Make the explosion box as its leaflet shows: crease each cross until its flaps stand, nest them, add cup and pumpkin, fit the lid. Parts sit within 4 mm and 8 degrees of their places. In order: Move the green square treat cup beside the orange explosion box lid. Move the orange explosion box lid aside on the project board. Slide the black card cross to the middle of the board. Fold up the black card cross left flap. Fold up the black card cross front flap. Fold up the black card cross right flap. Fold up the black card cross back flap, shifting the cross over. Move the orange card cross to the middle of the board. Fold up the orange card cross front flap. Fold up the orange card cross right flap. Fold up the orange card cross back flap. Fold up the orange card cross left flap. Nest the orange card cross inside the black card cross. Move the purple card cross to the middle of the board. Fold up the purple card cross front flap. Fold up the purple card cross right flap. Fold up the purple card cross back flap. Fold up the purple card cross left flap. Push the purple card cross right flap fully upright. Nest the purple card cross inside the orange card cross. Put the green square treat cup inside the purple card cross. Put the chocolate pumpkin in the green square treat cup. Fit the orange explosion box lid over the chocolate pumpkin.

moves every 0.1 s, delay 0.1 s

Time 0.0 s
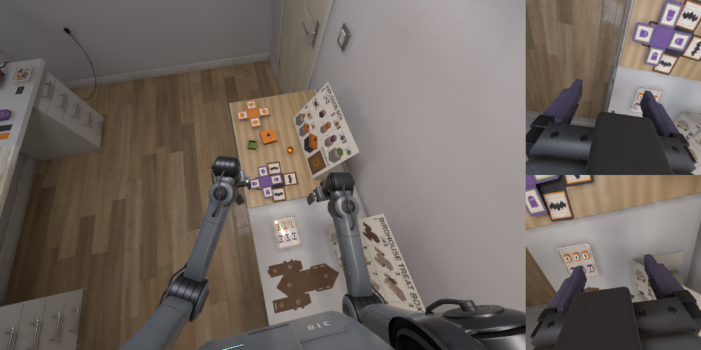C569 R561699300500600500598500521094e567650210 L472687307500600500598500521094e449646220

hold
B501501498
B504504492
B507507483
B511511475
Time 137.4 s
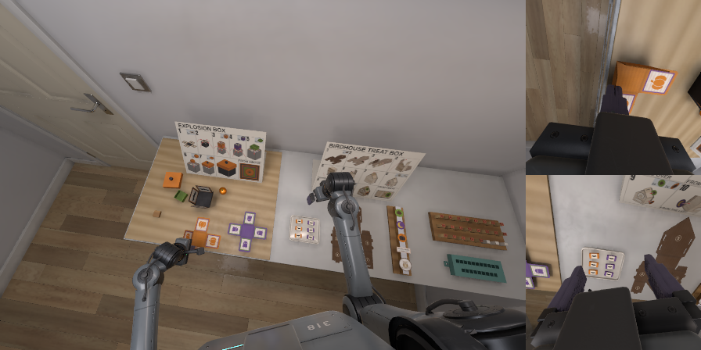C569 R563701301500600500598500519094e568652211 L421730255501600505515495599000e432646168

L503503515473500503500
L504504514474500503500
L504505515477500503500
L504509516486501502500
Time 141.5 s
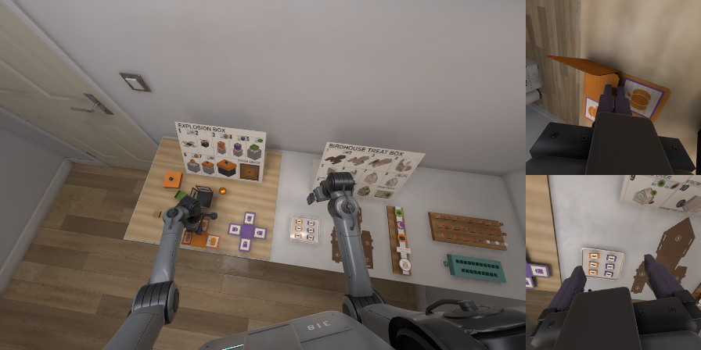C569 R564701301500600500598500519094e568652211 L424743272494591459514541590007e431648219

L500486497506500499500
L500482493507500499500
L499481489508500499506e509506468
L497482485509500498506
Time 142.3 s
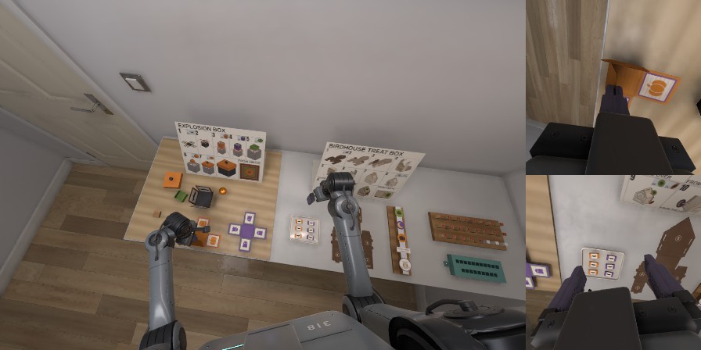C569 R564701301500600500598500519094e568652211 L423730262497598482515518597001e438652195

L496498481522500497490
L497501480524500496500
L497502483524502496500
L493501490516513496500e470479467
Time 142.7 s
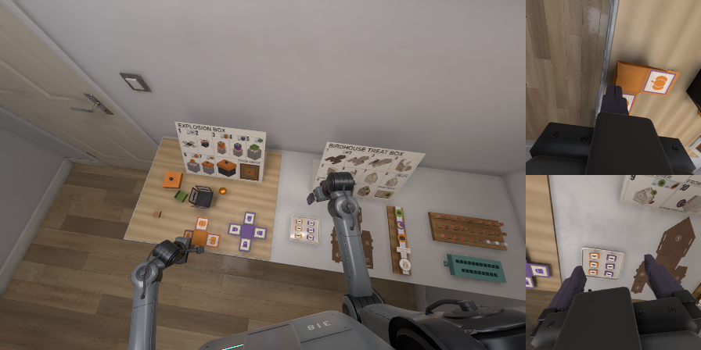C569 R563701301500600500598500519094e568652211 L421729254503599514515486598000e431646169

L489500499507525498500e466489499
L486500506502531500500
L487500507500533500500
L489500507499533500500
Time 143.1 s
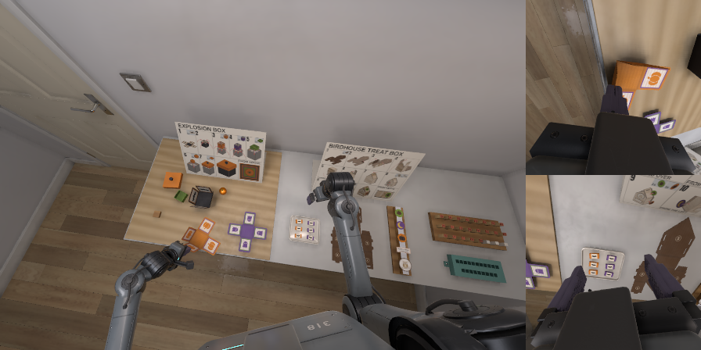C569 R564701301500600500598500519094e568652211 L416730254512597521549476583000e417640164

L489500509500532500500
L490500511500532500500
L491500511499533500500
L493500513499533500500
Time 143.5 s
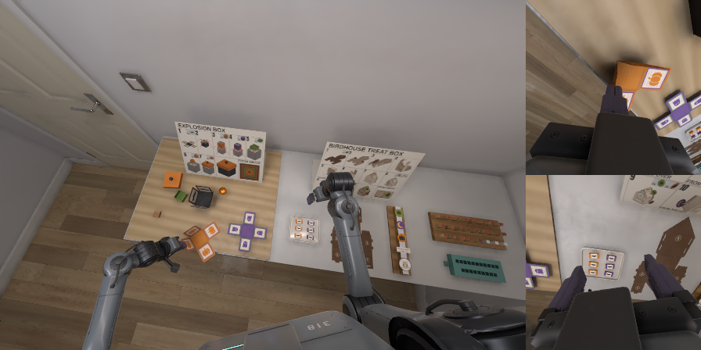C569 R564701301500600500598500519094e568652211 L412730259521597511586476544000e402638181

L495500513500532500500
L497500513500530500500
L498500512500528500500
L500500510500523500500
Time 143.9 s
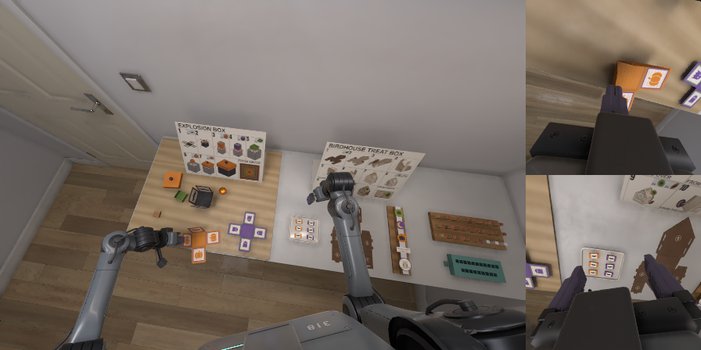C569 R564701302500600500598500519094e568652211 L410730264524597500597476500000e397636195

L501500507499517500500
L500500504499509500500
hold
hold
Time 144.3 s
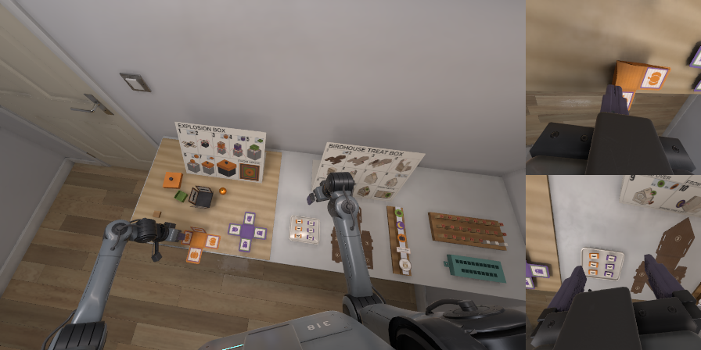C569 R564701302500600500598500519094e568652211 L410730266524597496596476485000e396636201

hold
L501500500500500500522
hold
hold
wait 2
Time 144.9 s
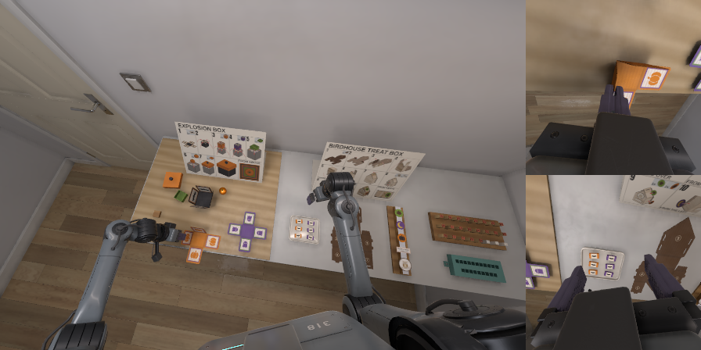C569 R564701301500600500598500519094e568652211 L410730266524597496596476485018e396636201

hold
L500499500
L500492500
L500484498501497500500e491494493
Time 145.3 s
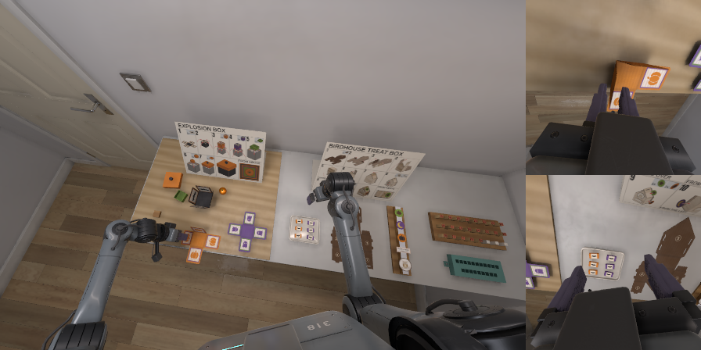C569 R564701301500600500598500519094e568652211 L411728266524597496596476485022e396635201

L502486491501487499500e489492478
L506492483502475497500
L509498479503467496500
L509501477503464495500
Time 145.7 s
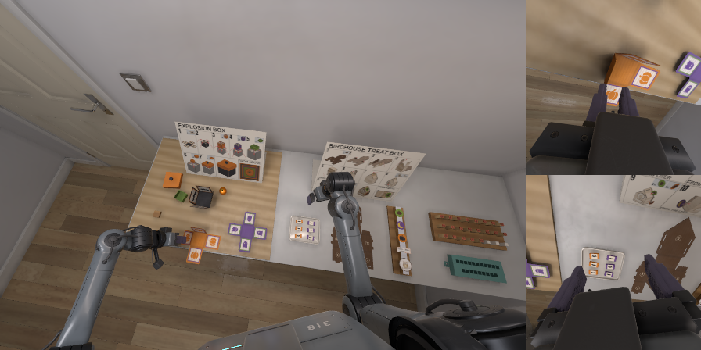C569 R564701301500600500598500519094e568652211 L412724261526596505596473510022e393633191

L508503477503463495500
L507503477504462496500
L507503477504462496500
L507503476503463496500
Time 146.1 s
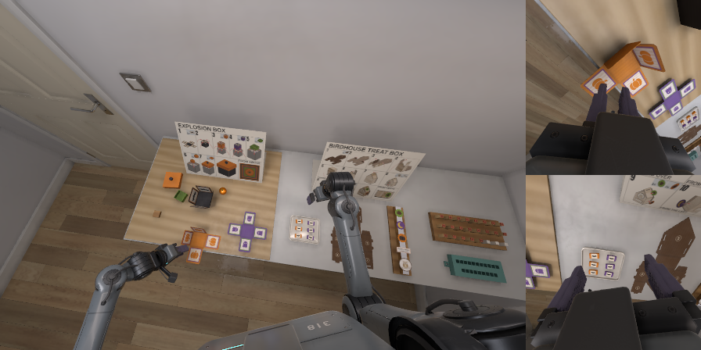C569 R564701301500600500598500519094e568652211 L416725250524594526569465563022e405632162

L507504477504463496500
L506506476506464495500
L505516477513469493500
L503526480522476492500
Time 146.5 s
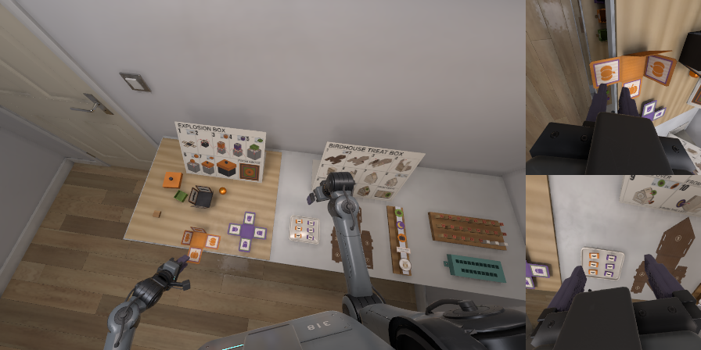C569 R564701301500600500598500519094e568652211 L418727241514590542530456585022e420630147

L501533485528486493500
L500534490530496495500
L500529499527500497500
L501523506522500497500
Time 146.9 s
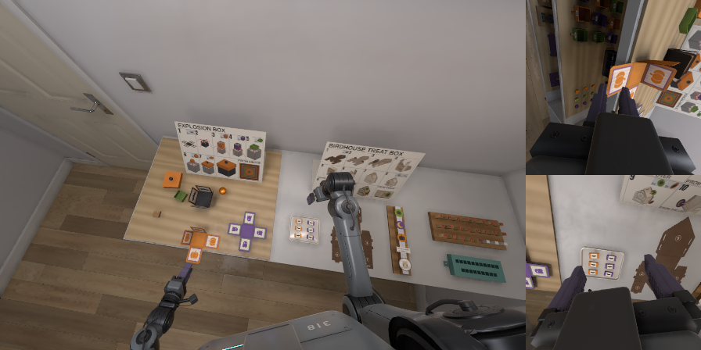C569 R564701301500600500598500519094e568652211 L418741235513564576510423564022e433632145

L502515512514499498500
L502506516
L502501513
L501500506
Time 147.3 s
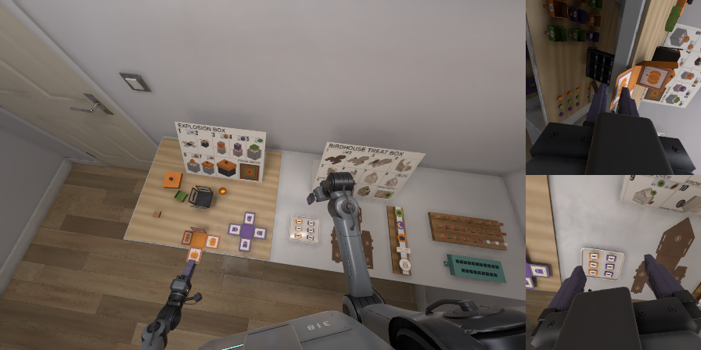C569 R564701301500600500598500519094e568652211 L419746241513550585507414550022e431640157

hold
L501500500
hold
hold
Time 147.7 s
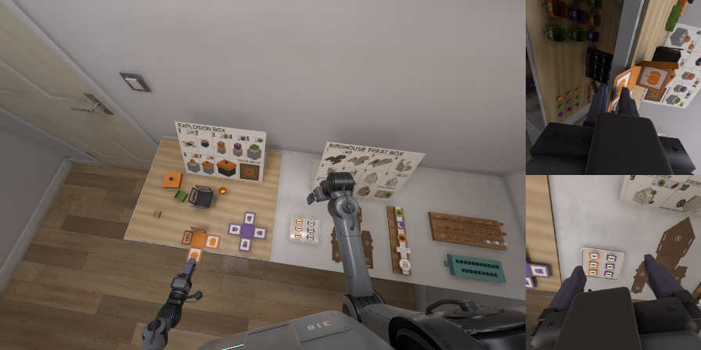C569 R564701301500600500598500519094e568652211 L419746241513550585507414550022e431640157

L500500499501501500478
hold
L499500499
hold
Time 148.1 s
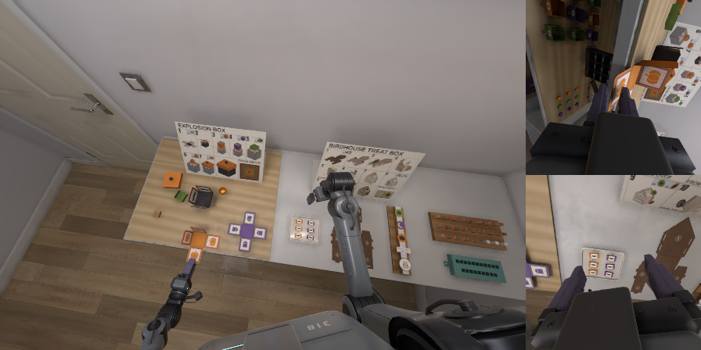C569 R564701301500600500598500519094e568652211 L419746241514550586508413549007e431640157

hold
L500501500499500501500
hold
hold
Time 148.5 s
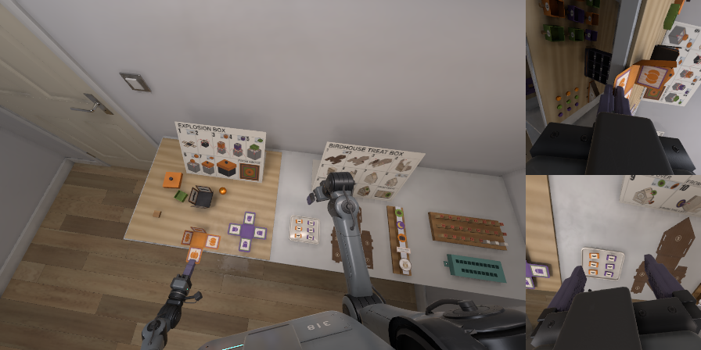C569 R563701301500600500598500519094e568652211 L419746241514549586508413548006e431640157

hold
hold
L500494500495500501506
L500486502492500501500
L501483504490500502506
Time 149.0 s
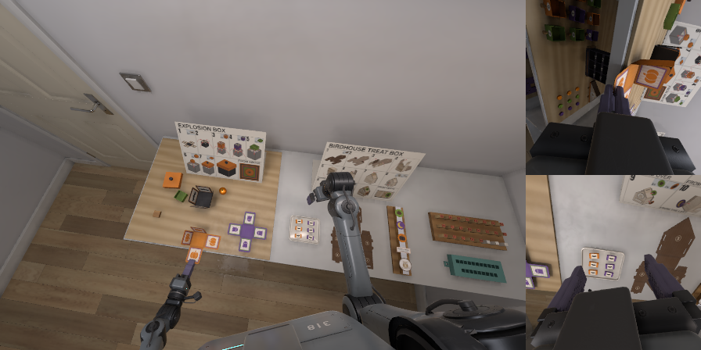C569 R564701301500600500598500519094e568652211 L419743241514552584509415551004e431639155

L501482507489500502506
L502482510487499502500
L501485511483500502506
L502489511479500503506
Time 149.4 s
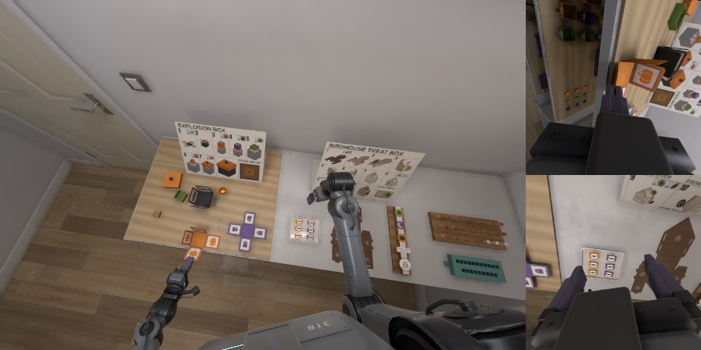C569 R564701301500600500598500519094e568652211 L420735245512570570511429569001e435634146

L501490512475500504490
L502492512473500504500
L501493513473500504500
L502495513472500504500
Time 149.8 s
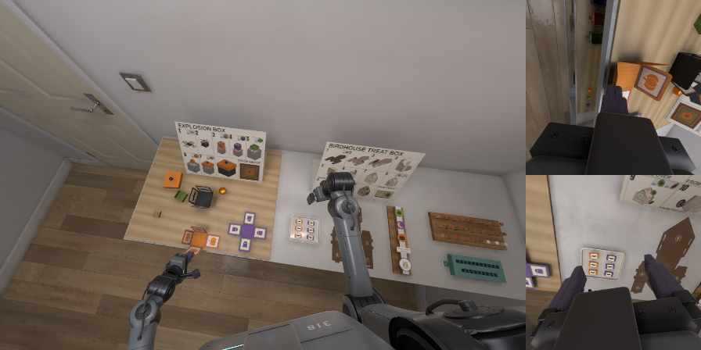C569 R563701301500600500598500519094e568652211 L420732249507590543514456589000e433636149

L502497514472500504500
L502498515472500504500
L502499515472500504500
L502501515472500504500
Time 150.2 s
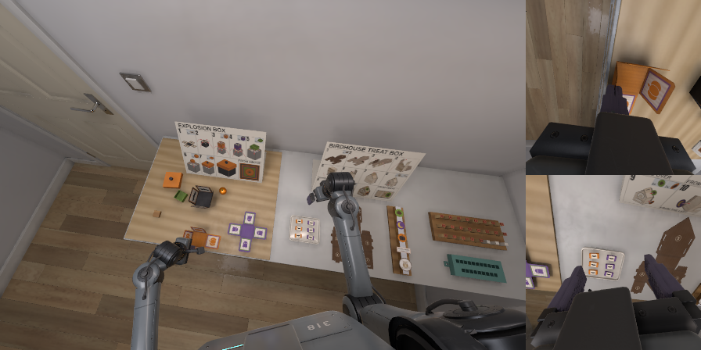C569 R564701301500600500598500519094e568652211 L421730255501600504515496599000e432646169

L503503515473501504500
L504504516476501503500
L504506516482500502500
L504511518495500500500
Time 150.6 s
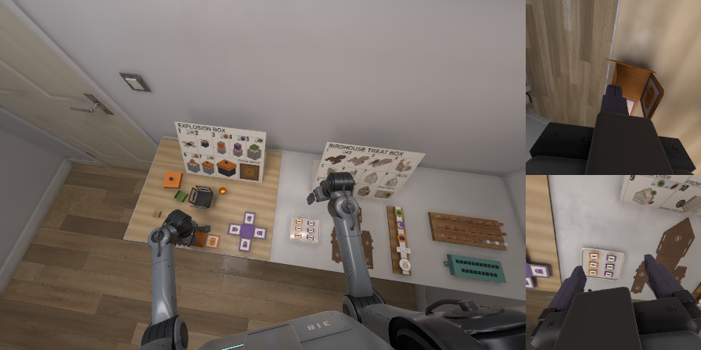C569 R564701302500600500598500519094e568652211 L422732263494593465515536592000e438652202

L504517520507500499500
L504521517511500498500
L503521512511500498500
L502515505508500498497
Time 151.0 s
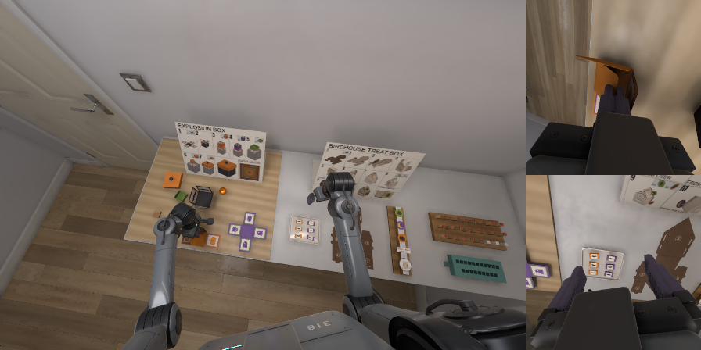C569 R563701302500600500598500519094e568652211 L423737270496596473515527595006e434651206

L501508500504501499497
hold
hold
L501504497501500499506
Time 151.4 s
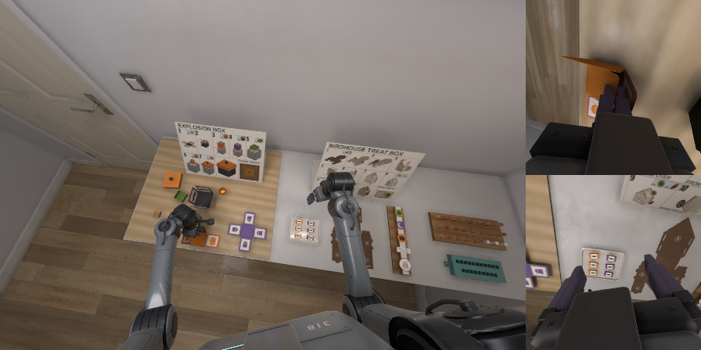C569 R564701302500600500598500519094e568652211 L424739271496597477516523596007e431651205

hold
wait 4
L501502500
hold
hold
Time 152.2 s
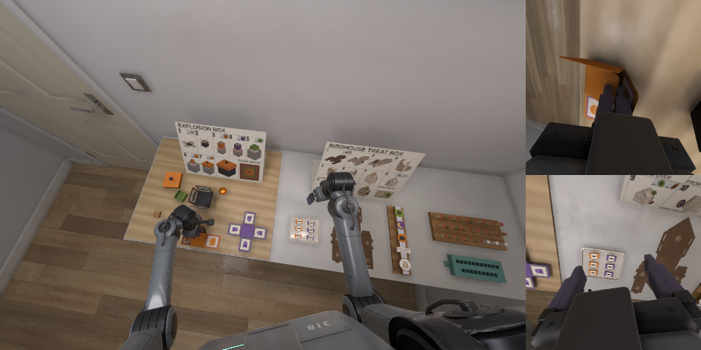C569 R564701301500600500598500519094e568652211 L424739271496597477516523596008e431651205

hold
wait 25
L500493497502500499500
L500485493
L499483486503500499500
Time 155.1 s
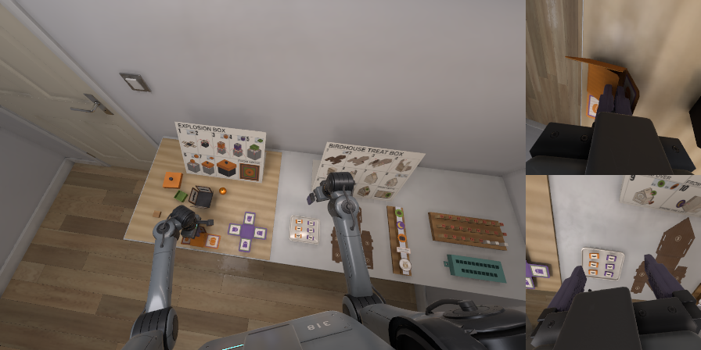C569 R564701301500600500598500519094e568652211 L423737270497598479516522596006e432651203

L498484483503500499506
L498487479503500500506
L497490478506500499506e505498470
L496495477513500498500e493493455
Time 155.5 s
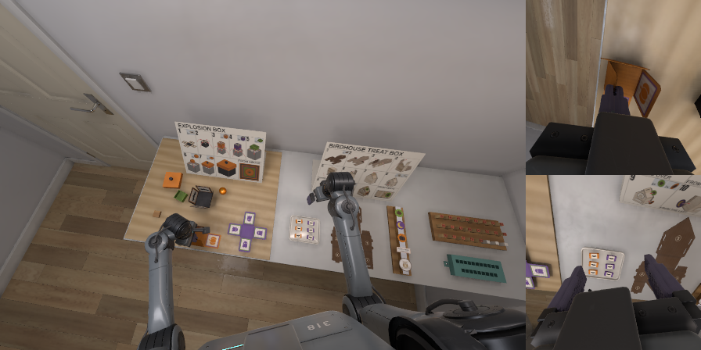C569 R564701302500600500598500519094e568652211 L423730262497599484516516597003e437652193

L495498479519501497506e480487443
L495500485516510496490e474485456
L494500494510520497500e473488479
L491500503505527498500e472493498
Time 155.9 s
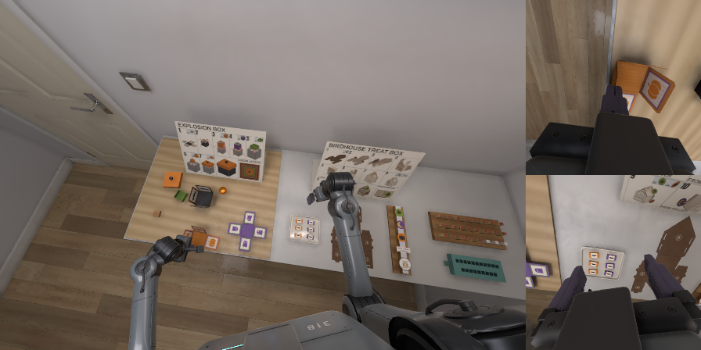C569 R564701301500600500598500519094e568652211 L420729255502600506526494596000e430647173

L490500504502532499500
L490500506500533499500
L491500507500533500500
L492500509500534500500
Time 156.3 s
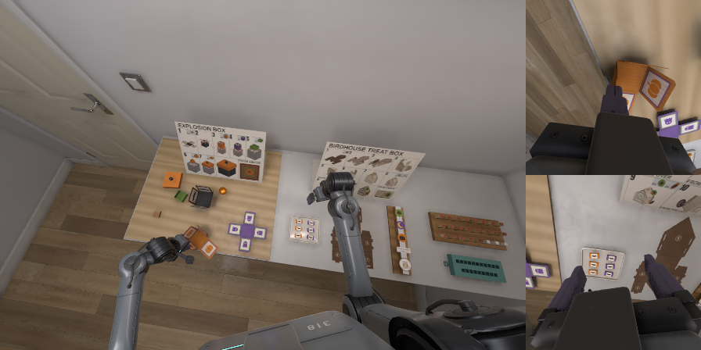C569 R564701301500600500598500519094e568652211 L416729257506600507567491573000e418644176

L493500509499534500500
L494500511500533500500
L495500511500533500500
L497500510500532500500
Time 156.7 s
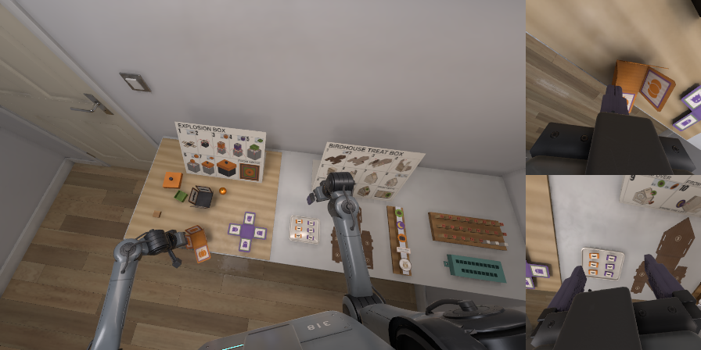C569 R564701301500600500598500519094e568652211 L413729261508600503595491530000e408642184

L498500511500530500500
L500500508499525499500
L500500506499517500500
L500500503500509500500
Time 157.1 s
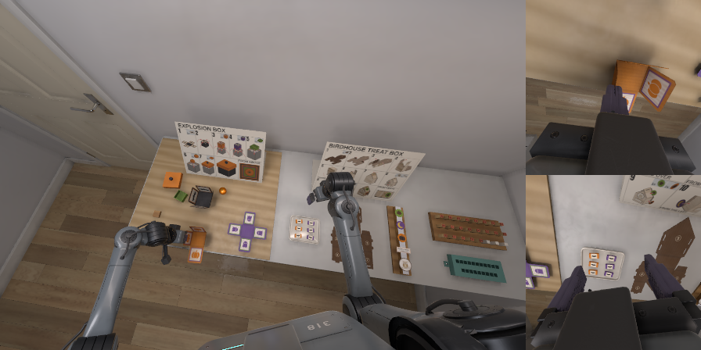C569 R563701302500600500598500519094e568652211 L412729265509600498599491489000e402640194

hold
L500500500
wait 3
L500500500500500500522
hold
hold
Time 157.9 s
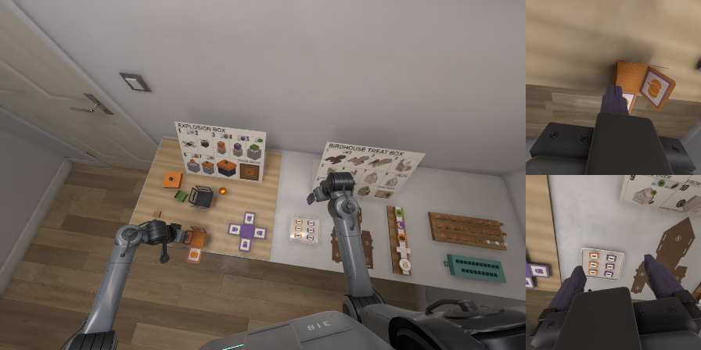C569 R564701301500600500598500519094e568652211 L413729266509600498598491484000e401639195

hold
hold
hold
L500495500
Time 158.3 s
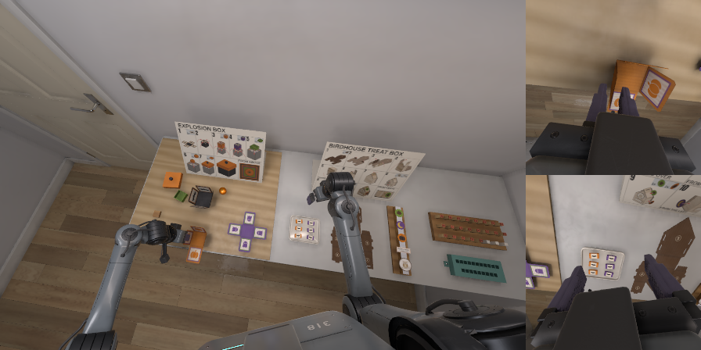C569 R564701301500600500598500519094e568652211 L413729266509600498598491484022e401639195

L500487500
L501484495501493499500
L504489487503480496500
L506496480504470494500
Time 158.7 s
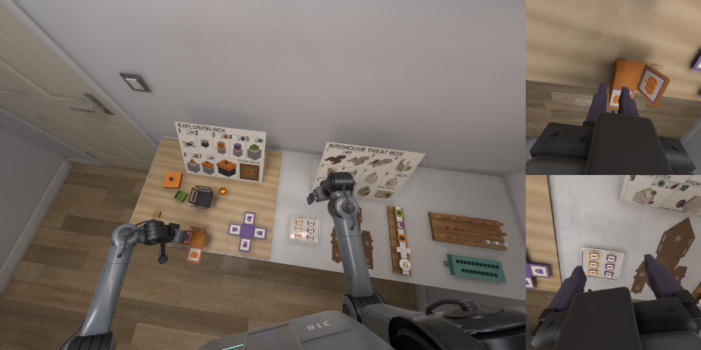C569 R563701302500600500598500519094e568652211 L413725265509600500599491488022e401639193

L506500478505465493500
L506502478506463492500
L506503476506463492500
L505503476506463493500
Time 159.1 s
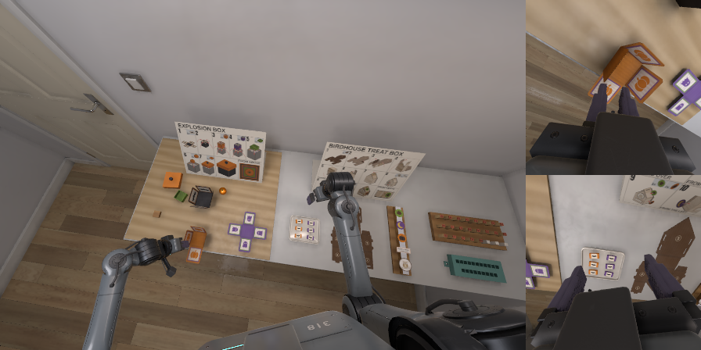C569 R563701301500600500598500519094e568652211 L415724256517598513591479537022e407638174

L505503477506463493500e543495453
L505503477506463493500
L504504477507463492500
L503510478512467491500
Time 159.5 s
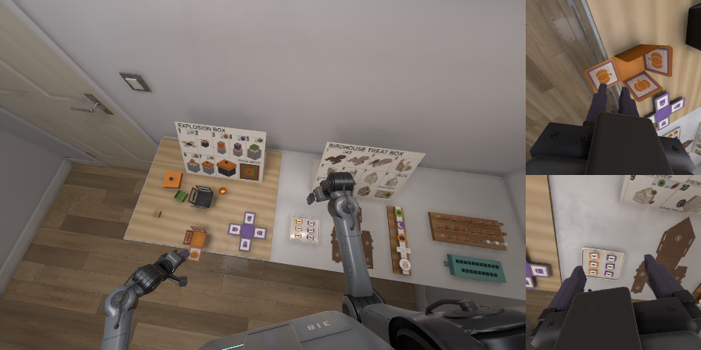C569 R564701301500600500598500519094e568652211 L418725244514593533548464580022e429635149

L502521480520473490500
L501530483525482491500e537499494
L500533488528492494500e515508510
L501532494529498496500e492515521
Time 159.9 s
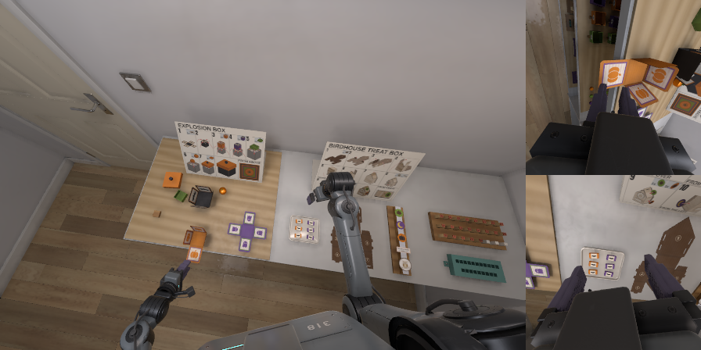C569 R564701301500600500598500519094e568651211 L418735236511577563512436576022e444635146

L500527501525500497500e480519529
L500520509519500497500
L502510515510500498500
L502504516503500500500
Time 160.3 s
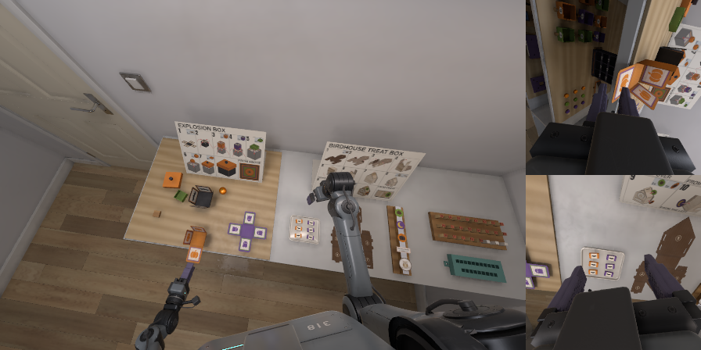C569 R564701302500600500598500519094e568652211 L418746238514551585508414550022e436642158

L502502509
L501500503
hold
L500500500
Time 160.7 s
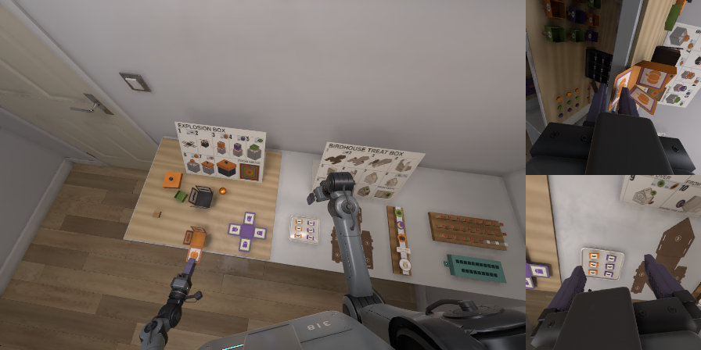C569 R564701301500600500598500519094e568652211 L419746241513550586508413549022e436643159

L500500500500500500478
L500500500
hold
hold
hold
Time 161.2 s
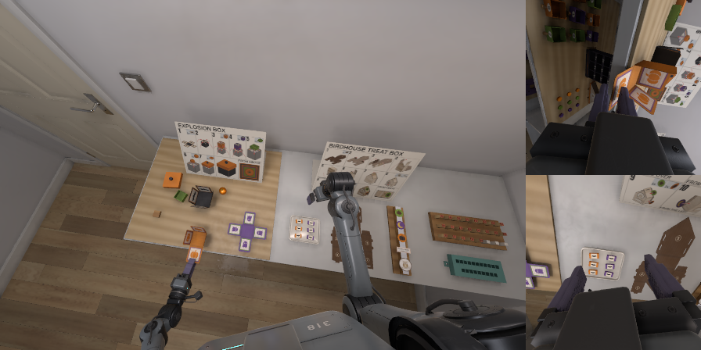C569 R564701301500600500598500519094e568652211 L419746241513550586508413549011e436643159

hold
hold
hold
L500494501495500500497
L500486502491500501506
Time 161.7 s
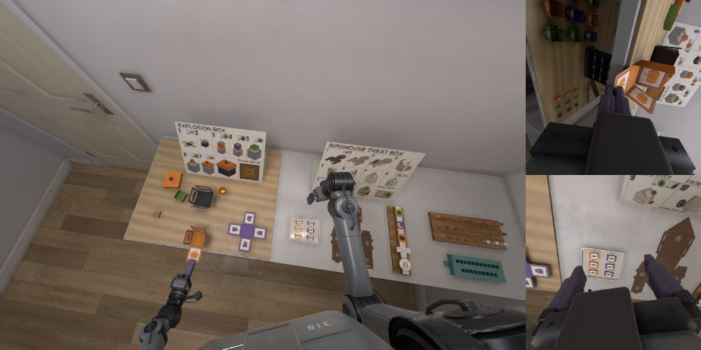C569 R564701301500600500598500519094e568652211 L419746241514549586508413548005e436643159

L501482505490500501500
L502482507489500501506
L502484510486500502506
L502485511484500503500
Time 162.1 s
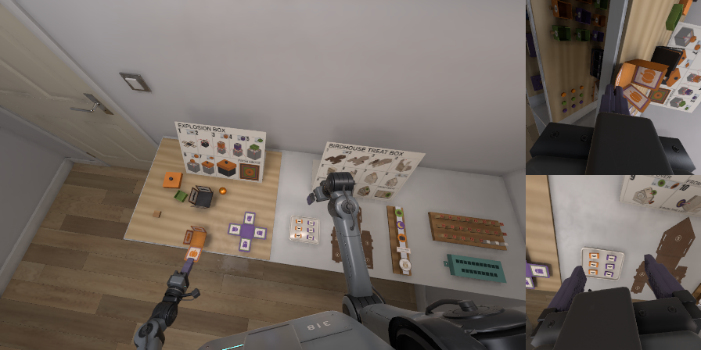C569 R564701301500600500598500519094e568652211 L419739243513561578509421560002e442639152

L501487511479500503506
L501490512475500504500
L502492513473500504490
L502493513473500504500
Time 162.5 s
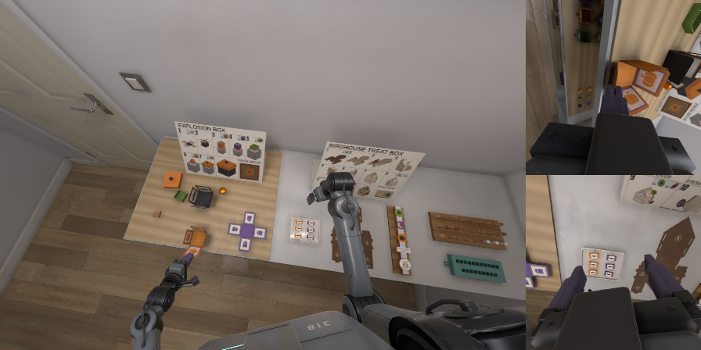C569 R563701301500600500598500519094e568652211 L420733248509582556513443581001e445638151

L502495513473500504500
L502497514472500504500
L502498514472500504500
L502500514472500504500
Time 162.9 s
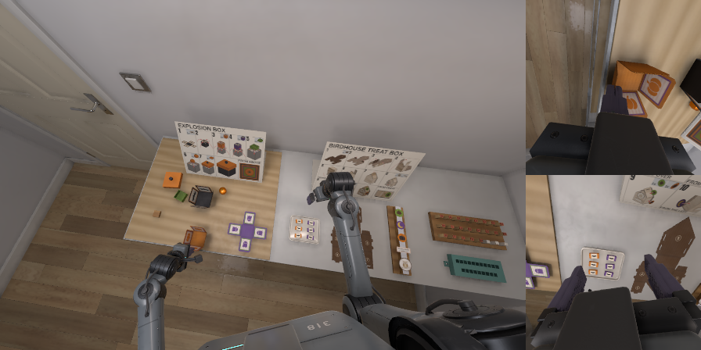C569 R564701301500600500598500519094e568652211 L421730253503598519515481597000e442645164

L503502514472500504500
L503503515473501504500
L503505515477501503500
L503507516483500502500
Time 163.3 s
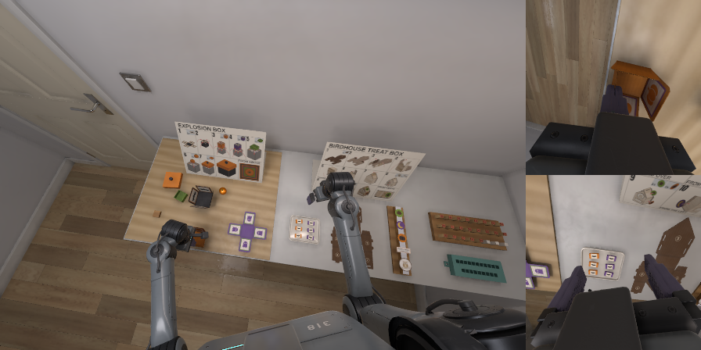C569 R564701302500600500598500519094e568652211 L422730260496597478515522596000e440652189

L503512518495500501500
L504517520507500499500
L503520517512500498500
L503521513512500498500
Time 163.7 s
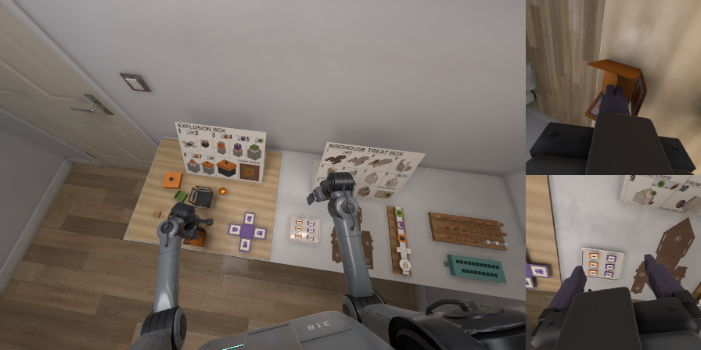C569 R563701302500600500598500519094e568652211 L423734267495594467514533593003e437652203

L502515506508500499497
L501508500503500499497
hold
hold
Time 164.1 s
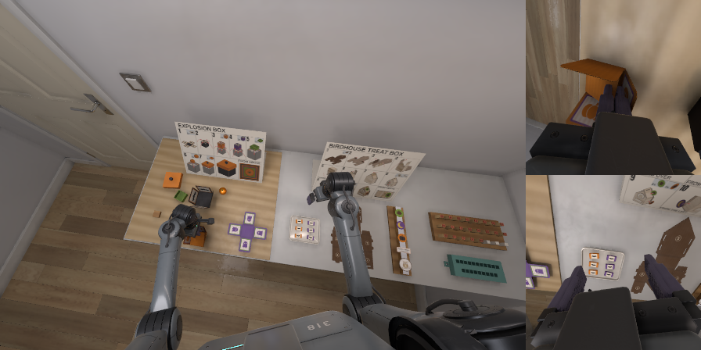C569 R564701302500600500598500519094e568652211 L424739271496597476515524596006e435651203

L501503498502500500506
hold
hold
hold
